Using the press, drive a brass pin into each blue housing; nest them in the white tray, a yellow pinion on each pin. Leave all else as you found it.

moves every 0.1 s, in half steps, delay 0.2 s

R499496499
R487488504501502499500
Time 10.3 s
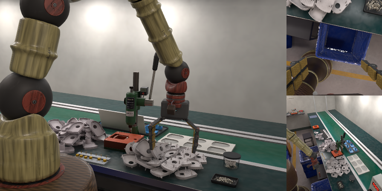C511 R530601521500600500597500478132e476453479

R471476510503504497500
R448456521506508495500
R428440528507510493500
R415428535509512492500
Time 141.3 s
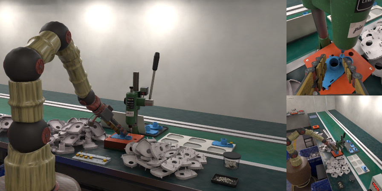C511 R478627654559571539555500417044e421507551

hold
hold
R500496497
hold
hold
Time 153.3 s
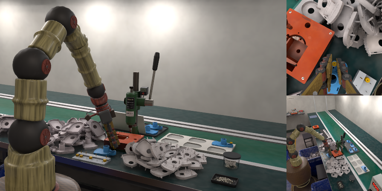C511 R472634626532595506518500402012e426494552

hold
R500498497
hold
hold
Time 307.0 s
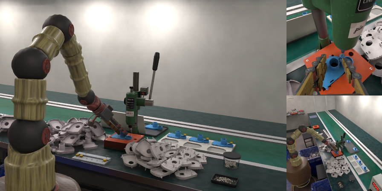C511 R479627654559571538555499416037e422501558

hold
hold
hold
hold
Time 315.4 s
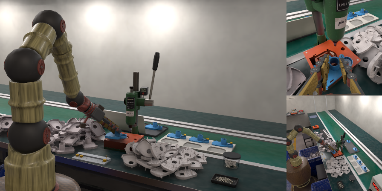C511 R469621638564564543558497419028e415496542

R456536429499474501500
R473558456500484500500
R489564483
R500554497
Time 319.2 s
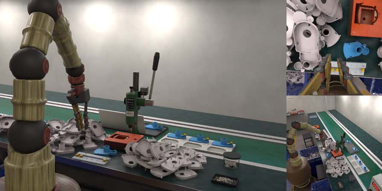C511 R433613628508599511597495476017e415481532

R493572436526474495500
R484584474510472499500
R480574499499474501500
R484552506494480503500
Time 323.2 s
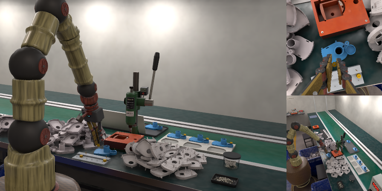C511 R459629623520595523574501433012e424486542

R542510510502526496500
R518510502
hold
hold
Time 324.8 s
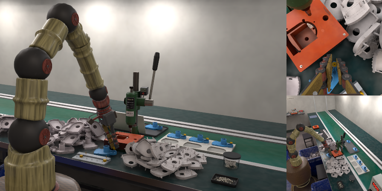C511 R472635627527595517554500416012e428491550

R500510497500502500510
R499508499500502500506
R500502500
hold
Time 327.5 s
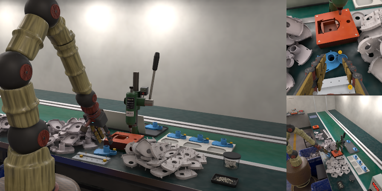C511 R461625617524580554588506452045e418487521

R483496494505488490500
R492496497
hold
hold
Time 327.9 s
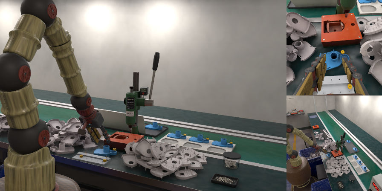C511 R457625616526576559592500460045e417487519

hold
R507512510
R512530522
R516544532
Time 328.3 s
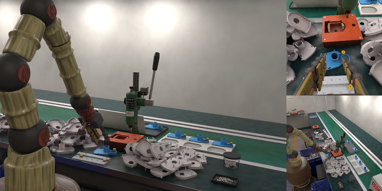C511 R458625617526576559592500460045e417487520

R516544532
R513534526500500500500
R511524517
R505510509
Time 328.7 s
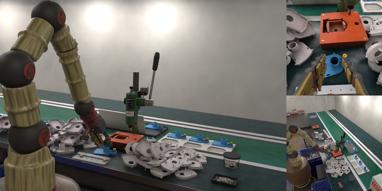C511 R461634623525577559592500460045e422492532

hold
R500498497
R500498497500500500472
hold
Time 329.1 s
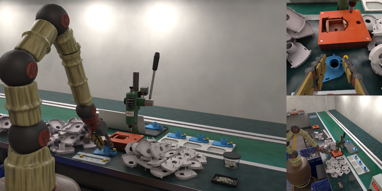C511 R461636625525577559592500460045e423493535

R501496499
hold
hold
hold
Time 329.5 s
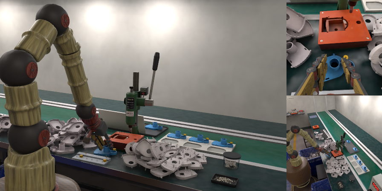C511 R462636625526577559592500460032e423493535

hold
hold
hold
hold
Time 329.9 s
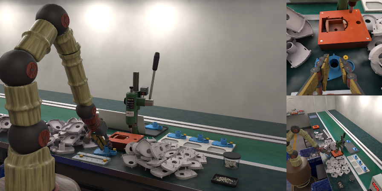C511 R462636625526577559592500460027e423493535

R500474497
R504450499500502500500
R523420501496504501500
R545410502493506504500
R572410507488508505500
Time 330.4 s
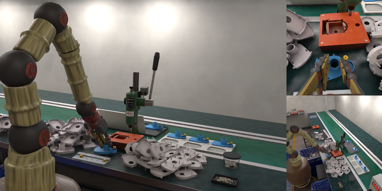C511 R463628625526577558591500459027e421490529

R589420508487512507500
R600428508486512508500
R604430507486512508500
R604432507486512508500
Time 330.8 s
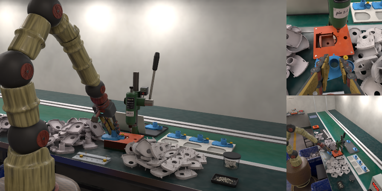C511 R476613627526582550589501454027e422486524

R604438507488512508500
R607446510490510507500
R610454510491510505500
R613462510494510503500
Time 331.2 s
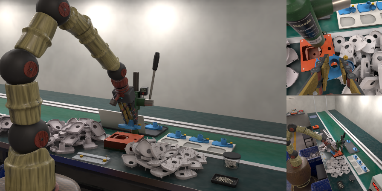C511 R496601628523588541585502447027e429485529

R614470512497510503500
R614480512499510501500
R616486513501508501500
R616494513503508500500
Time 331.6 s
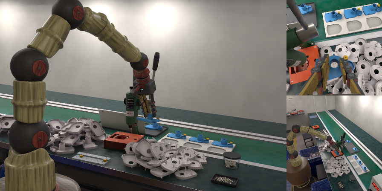C511 R519594631522591535581503442027e441489537

R617498512
R614508512503506497500
R613514513504506496500
R610524513507506493500
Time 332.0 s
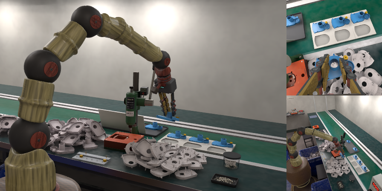C511 R543593634523591535579504438027e456497544

R610530513507504490500
R604542513510504488500
R601548512512504486500
R597556511512502486500
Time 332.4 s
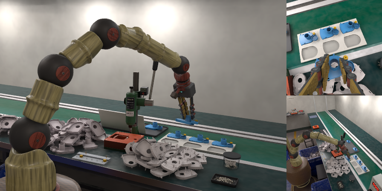C511 R567599636527589537577504436027e470508550

R596558512512502486500
R593564512513502485500
R589564513512502483500
R572568510509502486500
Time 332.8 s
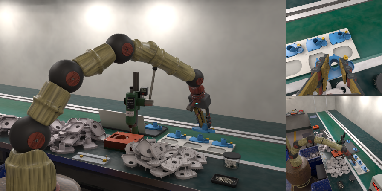C511 R587611639534584543576503435027e483522553

R551568508507502490500
R524556505505500493500
R507538505503500494500
R497516503
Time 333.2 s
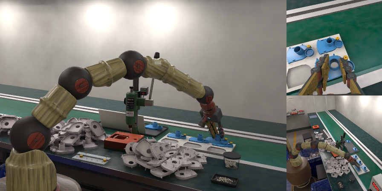C511 R602627641541578547575501434027e491535555

hold
hold
hold
hold
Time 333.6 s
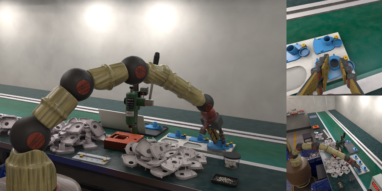C511 R602630641542577548575500434027e491536556

hold
hold
R494494500
hold
R494494500
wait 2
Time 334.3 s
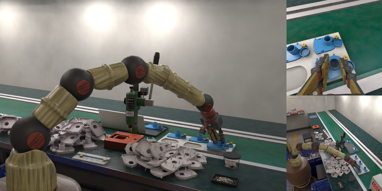C511 R602630641542577548575500434027e491536556

hold
R500504500497500503500
R503514503493500507500
R505518506493500507500
R505514506494500503500
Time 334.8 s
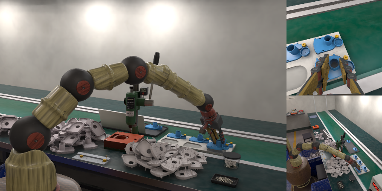C511 R602631642540579546575500434027e492538557

R505504506
R503498506
R500500503504500499500
R496504498506500497500
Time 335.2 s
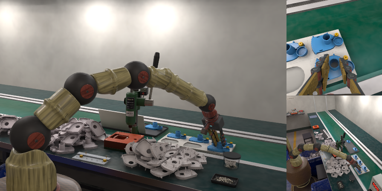C511 R604634643539581544575500434027e494542559

R495504494506500495500
R495500494506500495500
hold
hold
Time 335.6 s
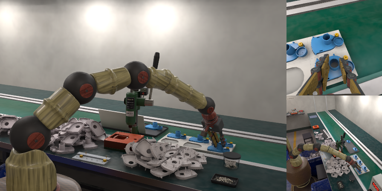C511 R603635643541578547575500434027e493541558

R496498498
hold
hold
R496498498499500501510
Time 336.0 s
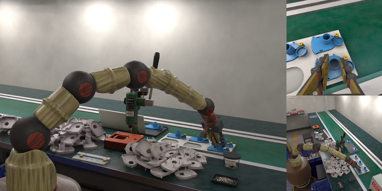C511 R603635643542578548575500434027e493540557

hold
hold
hold
hold
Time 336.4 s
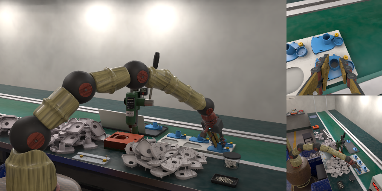C511 R603635643541578547575500434029e493540558

hold
R499494499
hold
hold
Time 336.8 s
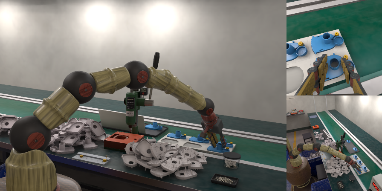C511 R603636643541578547575500434037e493541558

hold
R489476491
R481458482501500499476
R467434476504506502500
R449432474504512510500
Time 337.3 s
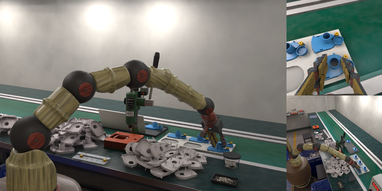C511 R602632641541578547575500434037e491537556

R426430479508524520500
R407434482509534530500
R397434486510540534500
R397434486510542534500
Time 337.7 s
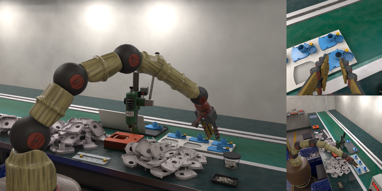C511 R586618636538581545560515422017e481521552

R394438486510544534500
R392442483509544536500
R387448484507546537500
R387454484506548536500
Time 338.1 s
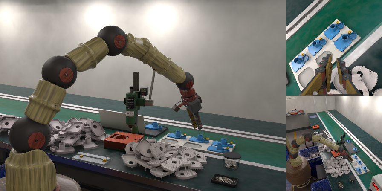C511 R568607634533585541533531411013e468506548

R385460484506548536500
R382466484504550534500
R380474483503550533500
R379482484502552531500
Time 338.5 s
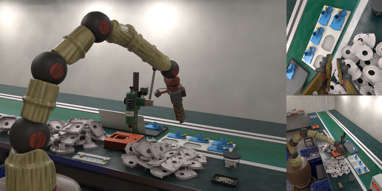C511 R542599631525590535489539408013e455495543

R379490484500552533500
R378496482499552531500
R380502483497550530500
R379506481496550528500
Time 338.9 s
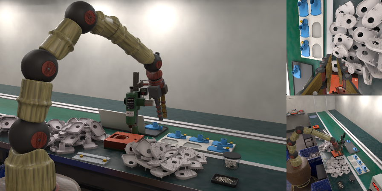C511 R521598628518594530455535418013e443489539

R380512483493550525500
R380518483492550524500
R382526484492548521500
R383532483491546519500
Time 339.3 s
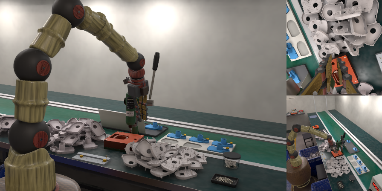C511 R497601625511597522425522438013e434485536

R386538483491546517500
R392544483489544515500
R395550483491542514500
R397554483490540512500
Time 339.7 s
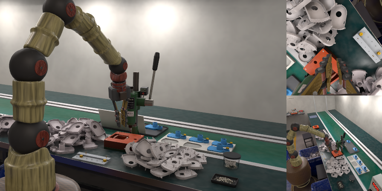C511 R471610622505599512406508468013e428485535

R397558483490538510500
R400560483488536508500
R407558485490532507500
R418552485490528504500
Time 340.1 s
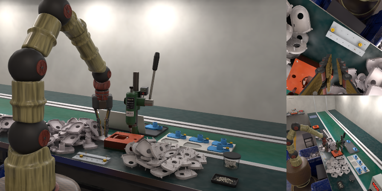C511 R450623619501600504400501494013e423486539

R441536489493522504500
R461522490494514503500
R482508495499508501500
hold
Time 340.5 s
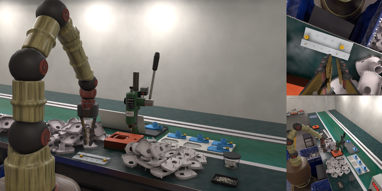C511 R440630618500600499400500507013e421489545

R500498497501500501500
hold
hold
R501508499
